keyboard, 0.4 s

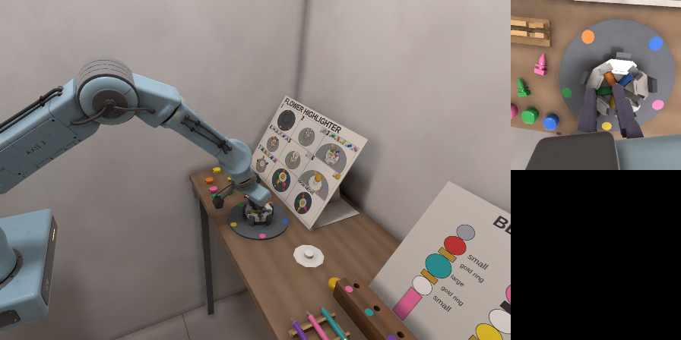R 9 546 735, 27 93 26, 69 0 -73, 20. Base. Camera 596, 2 51 86, 100 -3 0

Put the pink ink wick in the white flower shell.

> a5 r17 w29 k1 q8
